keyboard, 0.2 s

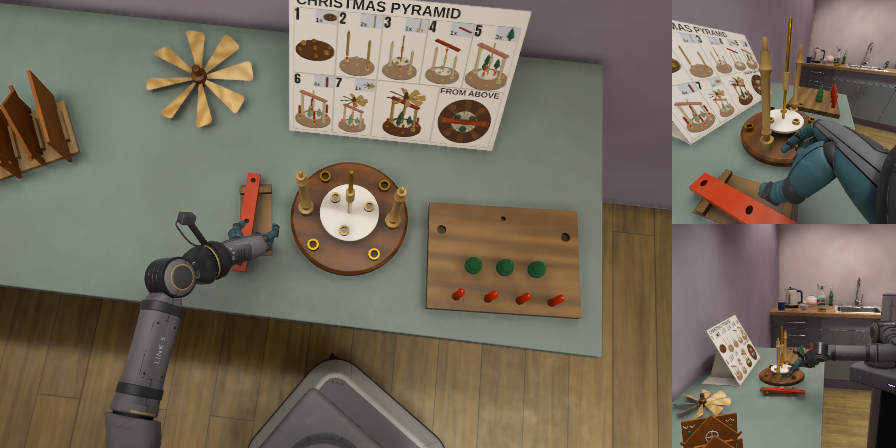R -150 1101 306, 5 76 65, 100 1 -9, 31, tips 13 10 104, 13 70 106, 6 37 62. Base. Camera 1192, -1 96 27, 100 1 0

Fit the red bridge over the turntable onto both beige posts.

> a16 f19 w1 k1 e1 x1
